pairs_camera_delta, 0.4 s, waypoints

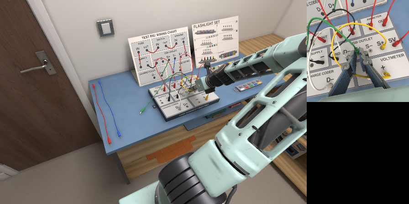R 223 -74 859, -23 13 97, 91 -32 26, 10. Base. Camera 684, 0 -66 -75

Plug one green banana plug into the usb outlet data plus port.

position x=+0 y=+4 z=+6 rotation rx=+0.0 ry=-0.5 rz=+0.4 grip=-10 | base forward=+0 left=+0 turn_left=+0.0
